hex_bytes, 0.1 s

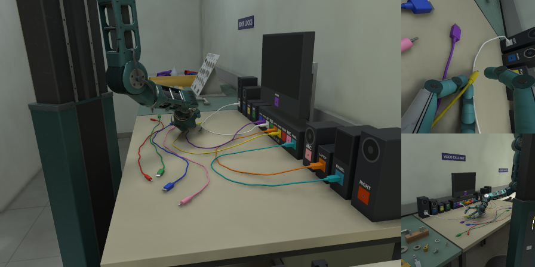R -29 341 1192, 37 47 80, 89 -43 -16, 22, tips 0 -10 153, 34 19 153, -8 4 153. Base. Camera 1210, -1 30 95, 100 3 0

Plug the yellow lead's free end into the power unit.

800800800800800800DAB800800800800800800800800800800800800
